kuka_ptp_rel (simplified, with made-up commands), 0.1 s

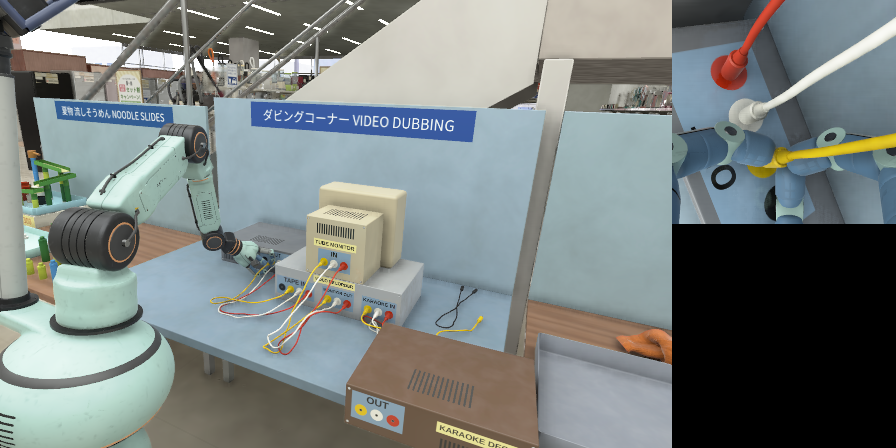R joints -16 53 101 -123 43 14, 633 42 39, 72 -38 -58, -15 74 -66, 7, tips 0 -15 133, 8 6 130, -6 8 131. Torso joints 295. Base. Camera -498 -753 622, 87 41 -29, 43 -90 4

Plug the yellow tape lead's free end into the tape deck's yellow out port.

PTP_REL {A1 0.42, A2 -0.10, A3 0.81, A4 -3.23, A5 0.47, A6 4.05}
GRIP(0.0)
